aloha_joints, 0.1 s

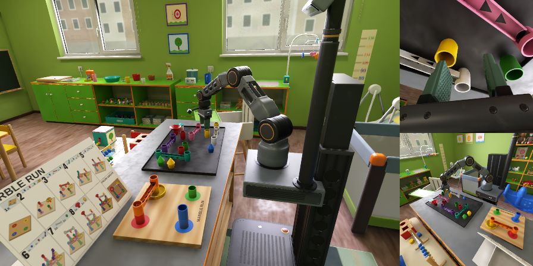R joints 41 43 79 1 58 -82, 469 -358 91, 0 1 -100, 64 -76 -1, 48. Torso joints 444. Base. Camera 144 996 624, 24 -89 -40, -97 -24 -4
[0.721, 0.753, 1.378, 0.012, 1.017, -1.428, 0.51, 0.444, 0.000, 0.000, 0.000]

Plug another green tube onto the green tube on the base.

[0.776, 0.891, 1.141, 0.003, 1.109, -1.463, 0.51, 0.444, 0.000, 0.000, 0.000]
